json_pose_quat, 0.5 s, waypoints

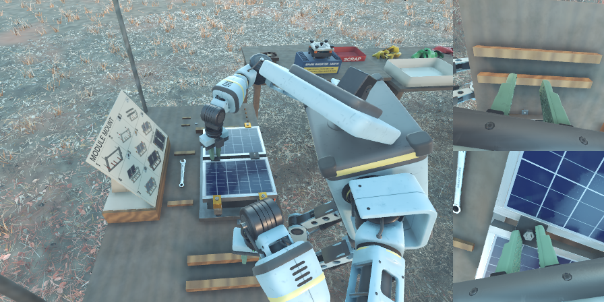R 530 -119 927, 0 0 -100, -72 -70 0, 21. L 365 331 988, 1 0 -100, 100 1 1, 34. Base. Camera 405 607 1643, 8 -72 -69, -99 -10 0
{"right": {"position": [0.530, -0.119, 0.927], "rotation": [0.000, 0.921, -0.389, 0.001], "gripper": 0.021}, "left": {"position": [0.365, 0.331, 0.988], "rotation": [0.005, 0.705, 0.709, 0.002], "gripper": 0.034}, "base": [0.000, 0.000, 0.000]}

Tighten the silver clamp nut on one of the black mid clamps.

{"right": {"rotation": [-0.001, 0.987, 0.158, 0.001]}, "left": {"position": [0.365, 0.331, 0.989], "rotation": [0.005, 0.704, 0.710, 0.003]}}
